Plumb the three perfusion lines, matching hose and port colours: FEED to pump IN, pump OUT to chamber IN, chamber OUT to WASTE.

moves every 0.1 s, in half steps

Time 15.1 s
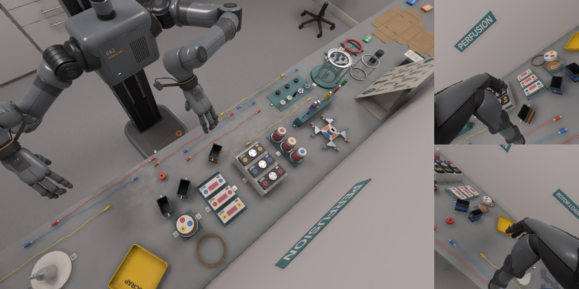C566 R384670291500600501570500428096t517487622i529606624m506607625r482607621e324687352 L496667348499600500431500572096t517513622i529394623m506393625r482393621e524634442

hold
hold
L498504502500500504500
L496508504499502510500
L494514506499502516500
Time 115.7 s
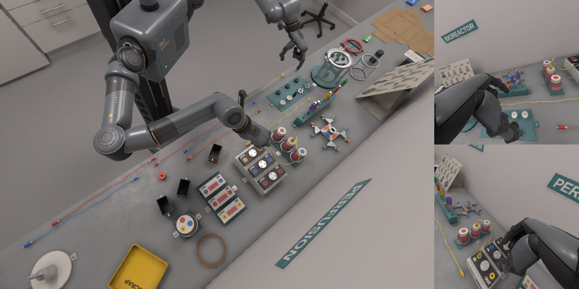C566 R552674333512596524590500456032t517523624i526571625m506571624r487540567e436643310 L601678434489597478412501547043t517492618i528410624m506456575r487460567e534637533

R472492472502500500500 L453520447504510496500t500489490i499512485
R472492472502500500500 L457522443506510496500t500489495i499511488
R472492472502500498500 L461526442506508496500t500490498i499510493
R474492472 L465534444504508496500t500490499i499510498
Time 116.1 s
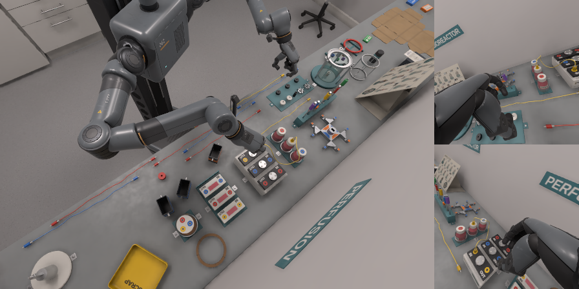C566 R546672327513596525590500456032t517523624i526571625m506571624r487540567e428638310 L591683422491598483415501553022t517479608i527425610m506456575r487460567e539643527

R474492472502500500500 L467538444504508496500t500498500i499511500
R472492472502500500500 L467538442504508496500t500497500i499505500
R472492470502500500500 L468536440504508496500t500500501i500501499e525530455
R472492470502500500500 L463532442504508496500t501495498i499508496m500500498r500500498
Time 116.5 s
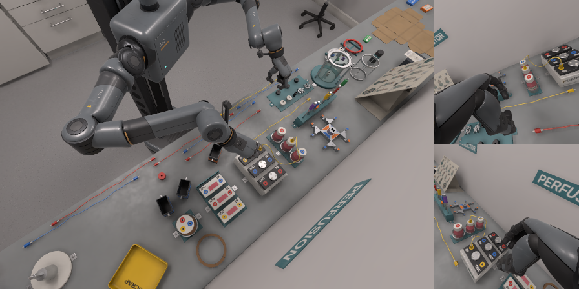C566 R539670321513596526590500456032t517523624i526571625m506571624r487540567e420633311 L584691410493599487419501558012t517474608i526434609m506456575r487460567e544651519

R472492470502500498500 L459530441504508496500t500502500i500502500m500501500r500501500
R472492472502500498500 L455528443504508496500t500499500i500500501m500500501r500500501
R470492472502500500500 L453528443504508496500t501490497i499508497m500500499r500500499
R472492472502500500500 L451528447504508498500t500499500i500499500m500499500r500499500
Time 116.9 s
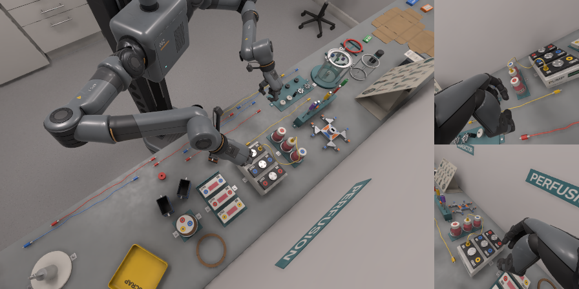C566 R533668314514595528590500456032t517523624i526571625m506571624r487540567e413625314 L574698397495599491423501563007t517471607i525438608m506456575r487460567e548658508

R474492472502500498500 L449526451504508498500t501496498i500505498m500500499r500500499
R472492472502500498500 L445528453502508496500t499505502i500494503m500500501r500500501
R472492472502500500500 L441528454502508496500
R472492472502500500500 L438526460504508496500e505518456
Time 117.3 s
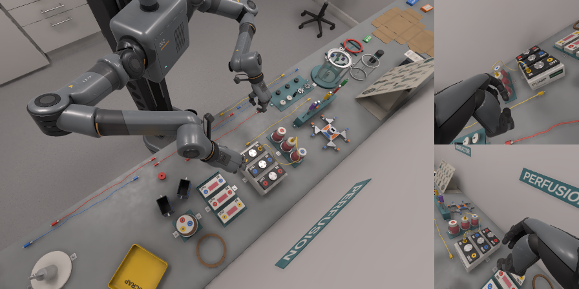C566 R527667308515594529590500455032t517523624i526571625m506571624r487540567e408617319 L562704386496600494427501568007t517470607i525437609m506456575r487460567e549665497

R472492470502500500500 L438526464504508496500t500501500i500499500
R470494470502500500500 L434528470504508498500
R470492472502500498500 L433530478504508498500
R472490472502500498500 L439534486504508496500
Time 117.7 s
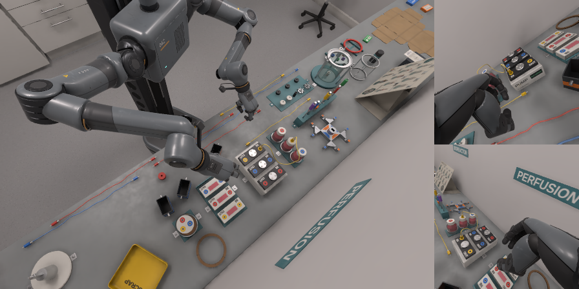C566 R521665302516594531589499455032t517523624i526571625m506571624r487540567e405609323 L548710380499600498431500572009t517471607i525436609m506456575r487460567e549669489

R472492472502500500500 L446540491502506498500
R472492472502498500500 L462552496502504500500
R473492474504498500500 L478560499e488520495
R475494474 L490564499e488520499
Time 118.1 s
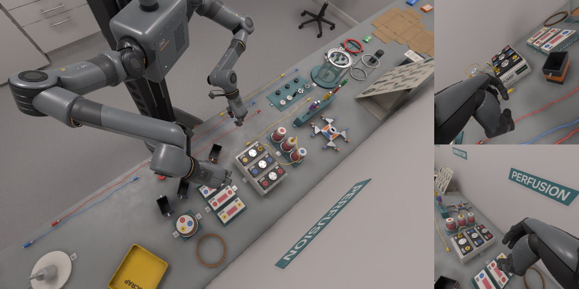C566 R514663296516593533590500456032t517523624i526571625m506571624r487540567e403606326 L539721378500600500433500575009t517471607i525436609m506456575r487460567e546675486

R479494479 L498564502e488522501
R483496485 L500556502
R489496491 L500544500
R496498496 L500530498
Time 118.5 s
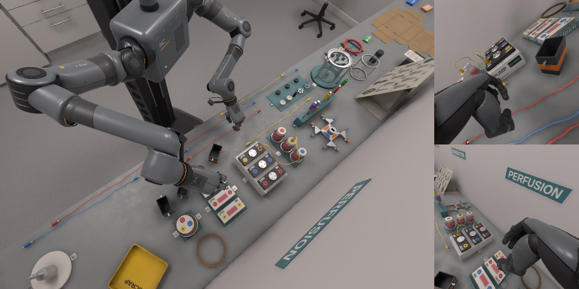C566 R511662292516593533590500456032t517523624i526571625m506571624r487540567e402605327 L539734378499600500433500574009t517471607i525436609m506456575r487460567e544679486

L500518500
R500500500502500498500
hold
L500500502
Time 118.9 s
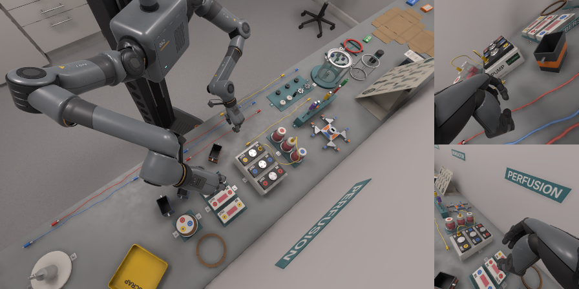C566 R510662292517593534590500456032t517523624i526571625m506571624r487540567e402605327 L539736378499600500433500574009t517471607i525436609m506456575r487460567e543680486

hold
hold
L502502500
L502514498500502498500
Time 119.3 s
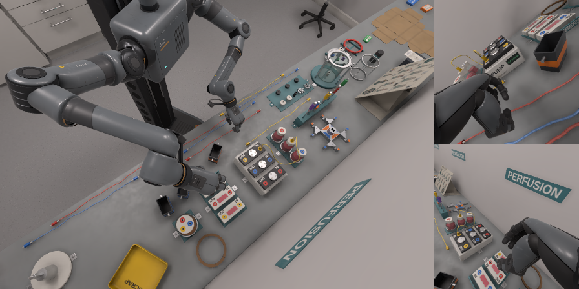C566 R510662292517593534590500456032t517523624i526571625m506571624r487540567e402605327 L539737378500600500433500575009t517471607i525436609m506456575r487460567e543680486

L504526494
L504536492
L504542494
L504536498
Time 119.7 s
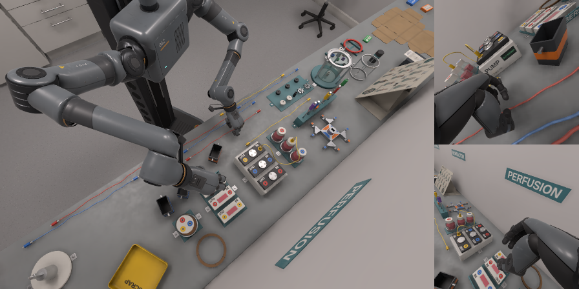C566 R510662292517593534590500456032t517523624i526571625m506571624r487540567e402605327 L540745377500600500434500575009t517471607i525436609m506456575r487460567e541683485

L502524500
L500516500e500500496
L500512500
hold
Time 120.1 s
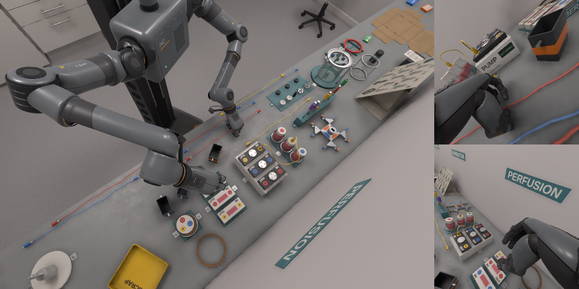C566 R510662292517593534590500456032t517523624i526571625m506571624r487540567e402605327 L540748377500600500434501575008t517471607i525437608m506456575r487460567e541684484

hold
Lt500498501i500502501
L500502500t500496501i500504501
hold
Lt500497500i500505500
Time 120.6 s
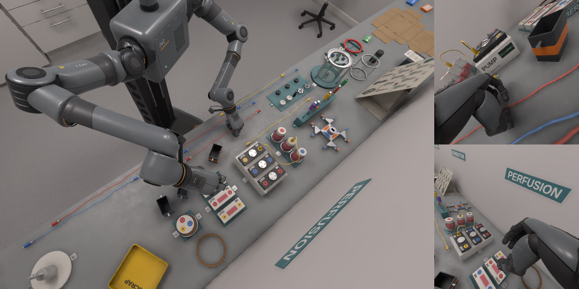C566 R510662292517593534590500456032t517523624i526571625m506571624r487540567e402605327 L540748377500600500434501575003t517468608i525440609m506456575r487460567e541684484

Lt500498500i500505500
Lt500498500i500505500
L500502502t500497500i500505500
Lt500497500i500505500
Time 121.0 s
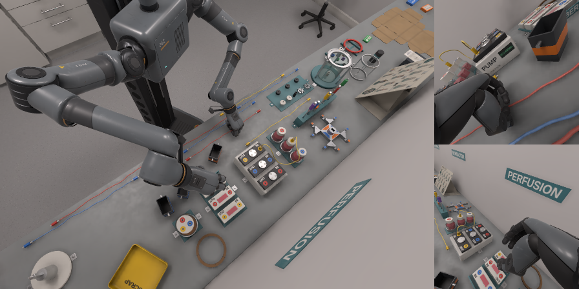C566 R510662292517593534590500456032t517523624i526571625m506571624r487540567e402605327 L540748377500600500434500575000t518465607i525447609m506456575r487460567e541684484

R502500500 Lt500496500
L500502502i500503500
L500498502t500496500i500504499
L500494502
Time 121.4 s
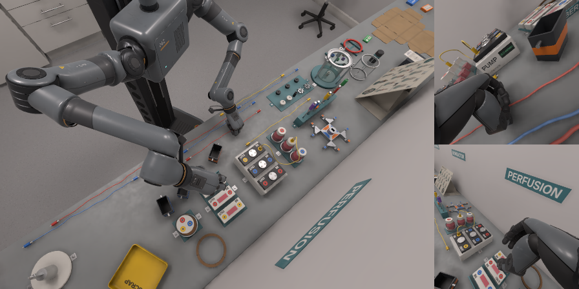C566 R511662292517593534590500456032t517523624i526571625m506571624r487540567e402605327 L540747377500600500434500575000t518463608i524449609m506456575r487460567e541684484

L500490500t500495500
L500484500t500498499i500503498
L500478500t500496498i499505497m500500497r500500497
L500474500t500496497
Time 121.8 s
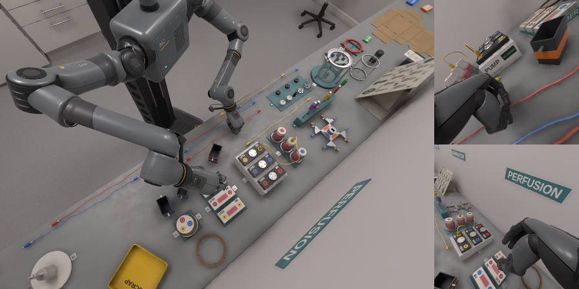C566 R511662292517593534590500456032t517523624i526571625m506571624r487540567e402605327 L540743377500600500434500575000t518462608i524449610m506456573r487460565e541683485

L500468500m500500497r500500497
L500466500m500500497r500500497
L500478498m500500497r500500497
Lm500500497r500500497
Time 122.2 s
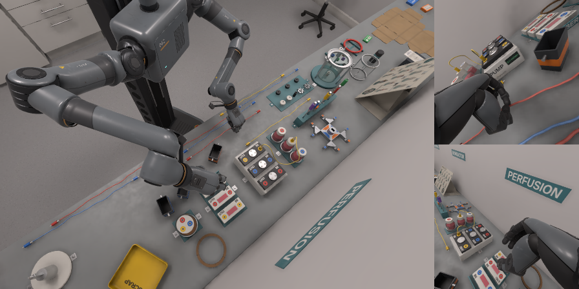C566 R511662292517593534590500456032t517523624i526571625m506571624r487540567e402605327 L540738377500600500434500575000t518462608i524450610m506456570r487460562e543681485

R498500500 L500498500m500500497r500500497
Lm500500497
R500500502 Lm500500497r500499498
R504502506 L500496500
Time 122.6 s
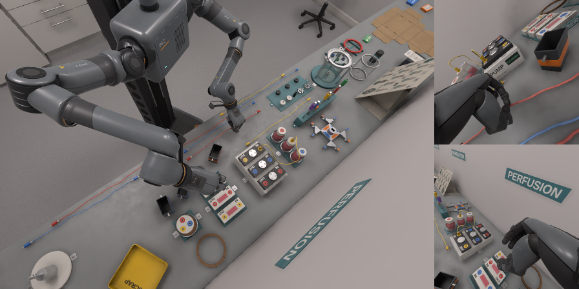C566 R511662292517593534590500456032t517523624i526571625m506571624r487540567e402605327 L540738377500600500434500575000t518462608i524450610m506456566r487459559e543681485

R505506510 L500490498r500499499
R511510519498500502500 L502480496r500499499
R515514525 L502470496
R522520533 L504456496e514476493
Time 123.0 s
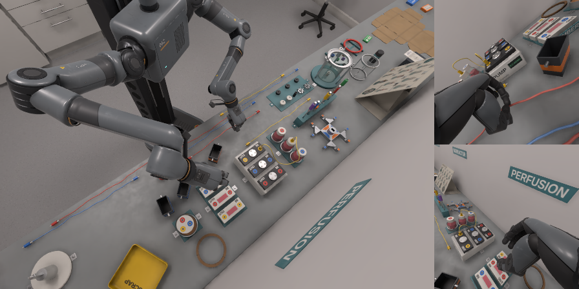C566 R513665296516593533590500456032t517523624i526571625m506571624r487540567e402605327 L541733376500600500434500575000t518462608i524450610m506456565r487458558e544679484

R530524542 L506440492
R537530548498500500500 L509424490
R543536553 L511414489
R549536553498502500500 L511406487
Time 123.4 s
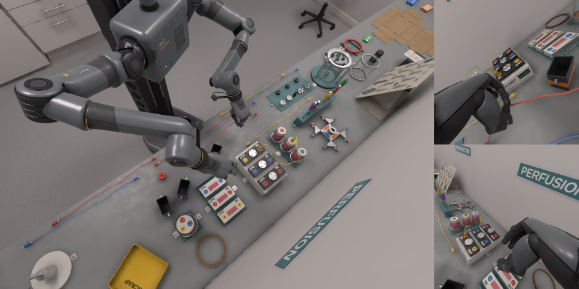C566 R522672307516593532590500456032t517523624i526571625m506571624r487540567e405609323 L542715374500600500434500575000t518462608i524450610m506456565r487458558e548673482

R551536551 L511400487502498500500e521456477
R553536549498500500500 L511396487e522450475
R553536547498500500500 L511396485e518452475
R553534547 L515398489500498500500e515454479
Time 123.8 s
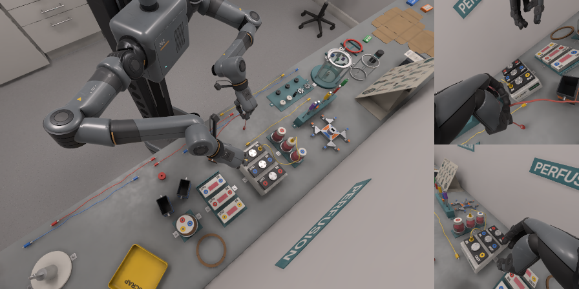C566 R534680318515594531590500456032t517523624i526571625m506571624r487540567e412628314 L545692371500600500433500575000t517462608i524450610m506456565r487458558e552663477

R553532549498500500500 L520400497500494500500
R551532555496500500500 L528404508500488500500
R549532557e557558491 L533408516500484500500
R542532561498500500500 L539414524500478498500
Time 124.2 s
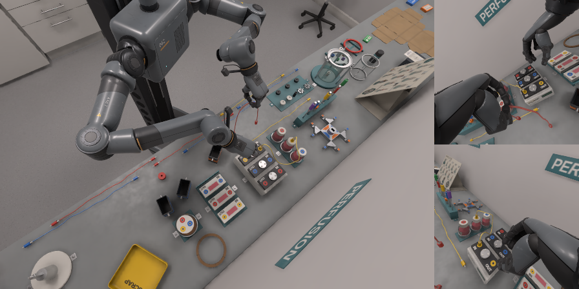C566 R545687330515594530590500456032t517523624i526571625m506571624r487540567e424644310 L551671373500600500426500568000t517462608i524450610m506456565r487458558e554654474

R536532562 L544418531500474498500
R530532566498502502500 L552422539500468500500
R524532568 L555426543500466500500e507452514
R516532569 L557428546500466500500e507432524
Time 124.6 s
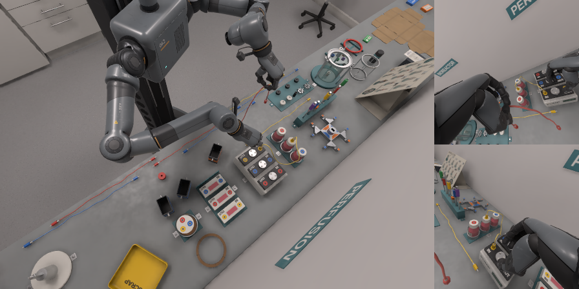C566 R551695345514595529589501455032t517523624i526571625m506571624r487540567e435655311 L563654382500600500412500548000t517462608i524450610m506456565r487458558e556645476

R510530569498500500500 L555428545502466500500e502412528
R504526564 L550434541502468500500e498412532
R499524556 L544444537500472498500e492422528
R497518544 L534456528500478498500e491440521
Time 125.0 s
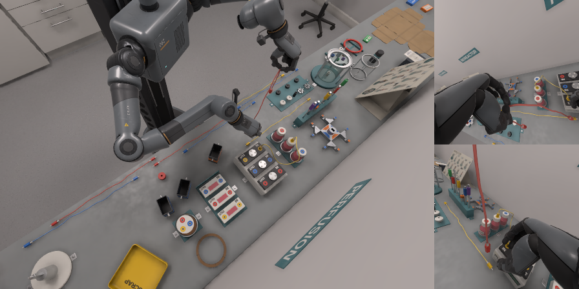C566 R552700359514595528589500455032t517523624i526571625m506571624r487540567e442662314 L573641391501600500404500527000t517462608i524450610m506456565r487458558e556626483

R498516534 L527466522500484500500e493464512
R497510522 L519476515500488500500e496478506
R497506512 L511484509e496480506
L504492504500498500500
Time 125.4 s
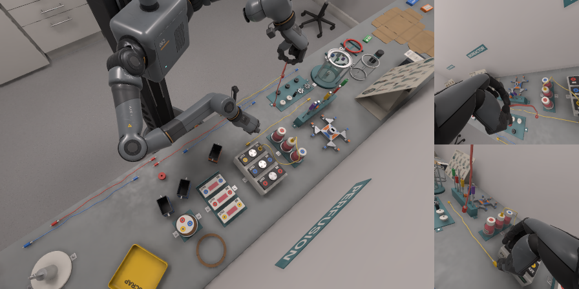C566 R552702363514595528589500455032t517523624i526571625m506571624r487540567e443665315 L577636393500600500402500520000t517462608i524450610m506456565r487458558e554620485

R500500502
L500500500
hold
hold
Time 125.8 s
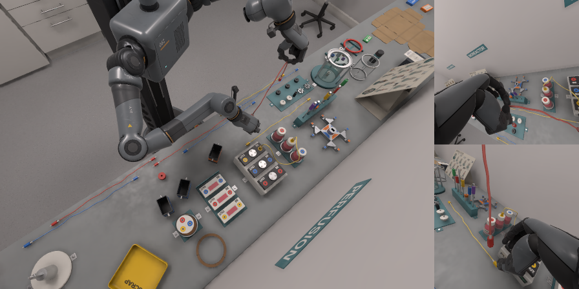C566 R552702363514595528589500455032t517523624i526571625m506571624r487540567e444665315 L577636393500600500402500519000t517462608i524450610m506456565r487458558e554619485

R500500502 L500500502
hold
hold
hold
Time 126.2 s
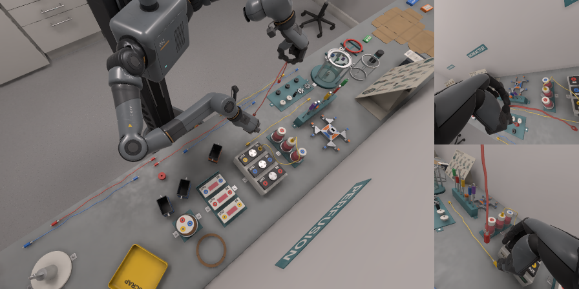C566 R552702363514595528589500455032t517523624i526571625m506571624r487540567e444665315 L577636394500600500402500519000t517462608i524450610m506456565r487458558e554619485

hold
hold
hold
hold
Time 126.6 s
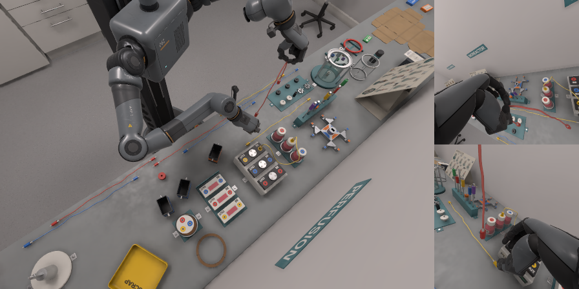C566 R552702363514595528589500455032t517523624i526571625m506571624r487540567e444665315 L577636394500600500402500519000t517462608i524450610m506456565r487458558e554619485

hold
hold
hold
R498498500 L498500498
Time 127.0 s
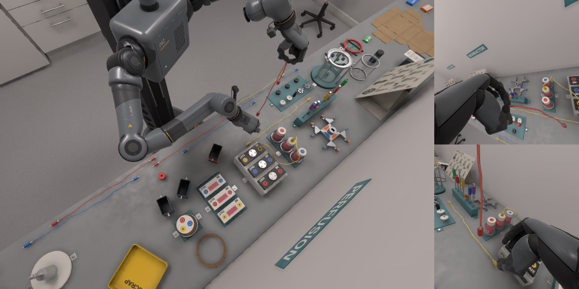C566 R552702363514595528589500455032t517523624i526571625m506571624r487540567e444665315 L577636394500600500402500519000t517462608i524450610m506456565r487458558e554619485

hold
hold
R500500500
hold
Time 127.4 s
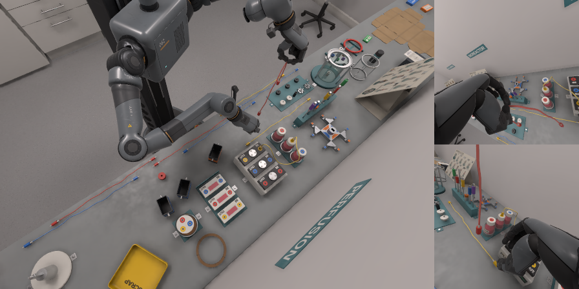C566 R552702363514595528589500455032t517523624i526571625m506571624r487540567e444665315 L577636393500600500402500519000t517462608i524450610m506456565r487458558e554619485

hold
R500500500
hold
hold
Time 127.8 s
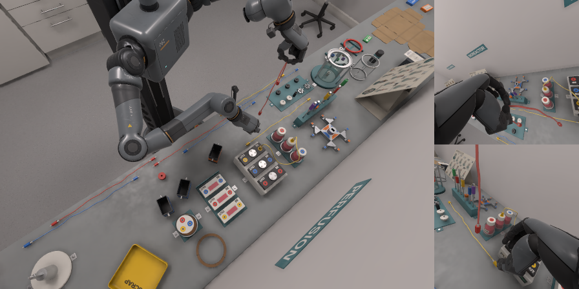C566 R552702363514595528589500455032t517523624i526571625m506571624r487540567e444665315 L577636393500600500402500519000t517462608i524450610m506456565r487458558e554619485

hold
hold
hold
hold
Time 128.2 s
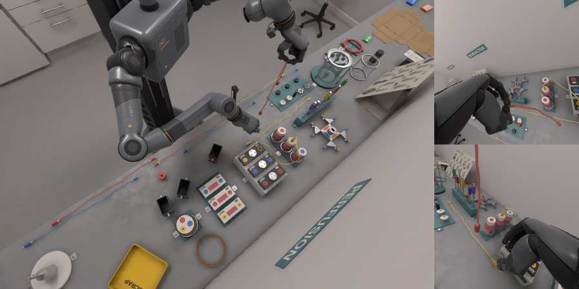C566 R552702363514595528589500455032t517523624i526571625m506571624r487540567e444665315 L577636393500600500402500519000t517462608i524450610m506456565r487458558e554619485

hold
hold
hold
hold
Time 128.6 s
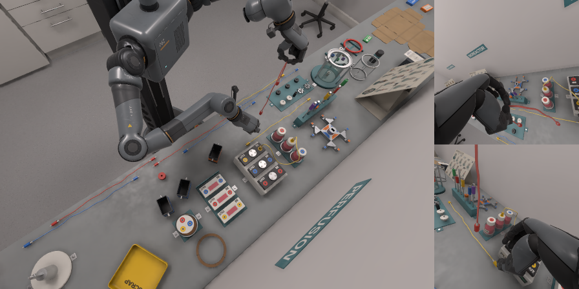C566 R552702363514595528589500455032t517523624i526571625m506571624r487540567e444665315 L577636393500600500402500519000t517462608i524450610m506456565r487458558e554619485

hold
hold
hold
hold
hold
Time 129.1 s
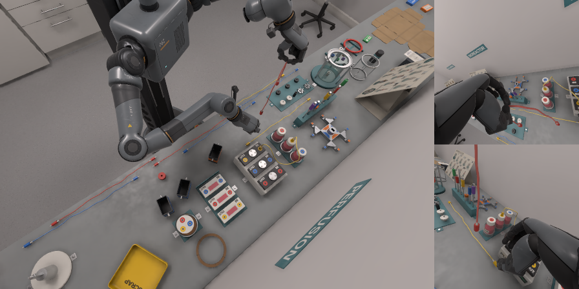C566 R552702363514595528589500455032t517523624i526571625m506571624r487540567e444665315 L577636393500600500402500519000t517462608i524450610m506456565r487458558e554619485

hold
hold
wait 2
R502500502
R512500507500494500500
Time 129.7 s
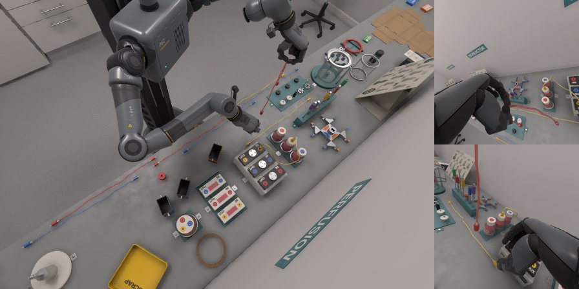C566 R552702363514595528590500456032t517523624i526571625m506571624r487540567e444665315 L577636393500600500402500519000t517462608i524450610m506456565r487458558e554619485

R525498514502486500500
R545498525506478498500 L502500502
R560498534506472496500
R560498538506472498500
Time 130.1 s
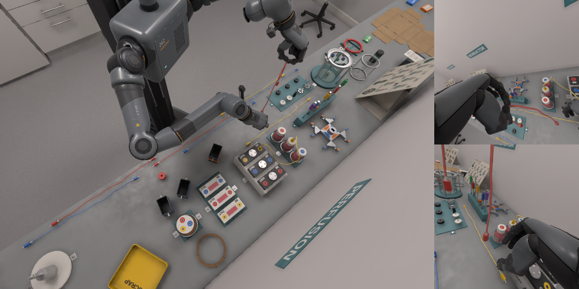C566 R562702369509594533596500473032t517523624i526571625m506571624r487540567e452666317 L577636393500600500402500519000t517462608i524450610m506456565r487458558e554620485

R550496539506476498500
R532496540504484498500
R516498535 L498498500
R507498524
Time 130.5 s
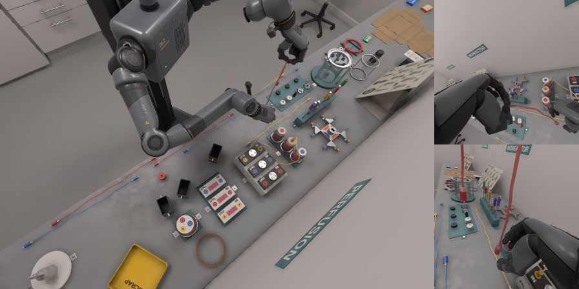C566 R569701378506593536598501482032t517523624i526571625m506571624r487540567e461667321 L577636394500600500402500519000t517462608i524450610m506456565r487458558e554619485

R503498516
hold
R500500502
hold
hold
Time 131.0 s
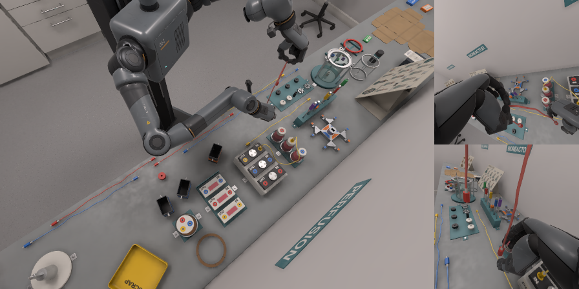C566 R569701379506593536598500482032t517523624i526571625m506571624r487540567e462667321 L577636393500600500402500519000t517462608i524450610m506456565r487458558e554619485

R500500502502500498500
R502500504
R504498504502500498500
R504498506
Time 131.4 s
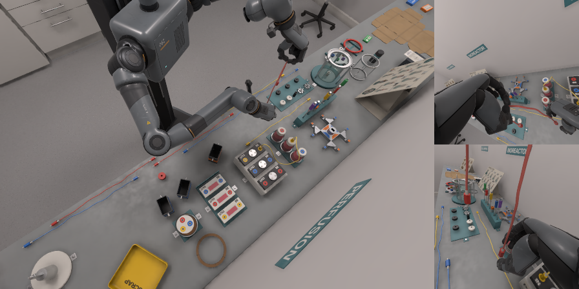C566 R570701380508592538598499482032t517523624i526571625m506571624r487540567e462668322 L577636393500600500402500519000t517462608i524450610m506456565r487458558e554619485

R502500504500500498500
hold
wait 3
Rt500503500i500498500m500498500
Rt500506500i500495500m500495500
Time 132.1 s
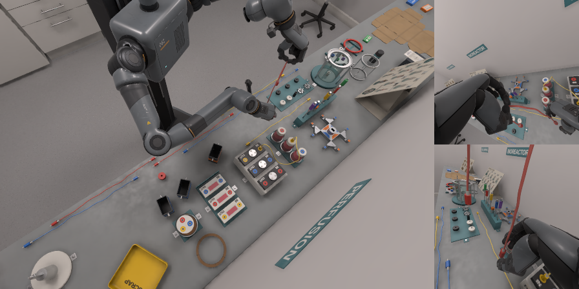C566 R570701380508592538598499482031t517523624i526571625m506571624r487540567e462668322 L577636393500600500402500519000t517462608i524450610m506456565r487458558e554619485

R498500498
Rt500505500i500495500m500495500
Rt500504500i500495500m500495500
Rt500504500i500495500m500495500
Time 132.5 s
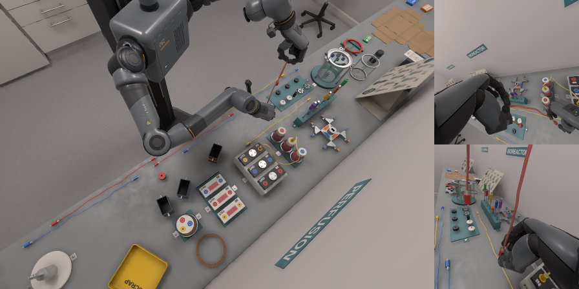C566 R570701380508592538598499482019t517530624i525565625m506564624r487540567e462668322 L577636393500600500402500519000t517462608i524450610m506456565r487458558e554619485

Rt500504500i500495500m500495500
Rt500504500i500495500m500495500
Rt500505500i500495500m500495500
Rt500505500i500495500m500495500
